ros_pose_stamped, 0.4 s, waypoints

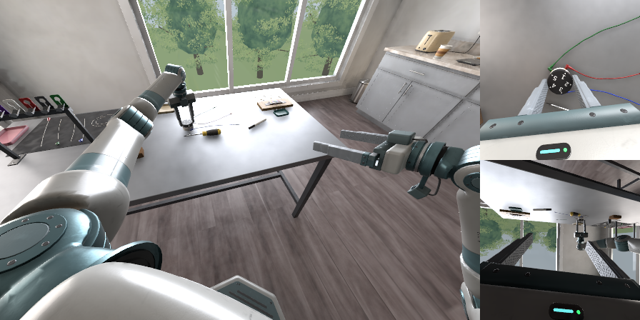R 570 -67 1102, 47 81 -36, -83 54 12, 128. L 726 624 893, 5 9 -99, 85 -53 -1, 59. Camera 130 33 1396, 63 28 -72, 40 -92 0
right_pose: {position: {x: 0.5701, y: -0.0667, z: 1.1016}, orientation: {x: -0.364, y: 0.741, z: 0.313, w: 0.470}}
right_gripper: {position: 0.1280}
left_pose: {position: {x: 0.7263, y: 0.6237, z: 0.8931}, orientation: {x: -0.874, y: -0.482, z: -0.045, w: 0.029}}
left_gripper: {position: 0.0592}

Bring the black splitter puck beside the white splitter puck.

right_pose: {position: {x: 0.5697, y: -0.0672, z: 1.1018}, orientation: {x: -0.364, y: 0.741, z: 0.313, w: 0.471}}
left_pose: {position: {x: 0.7268, y: 0.6232, z: 0.8891}, orientation: {x: -0.875, y: -0.482, z: -0.044, w: 0.027}}
left_gripper: {position: 0.0491}
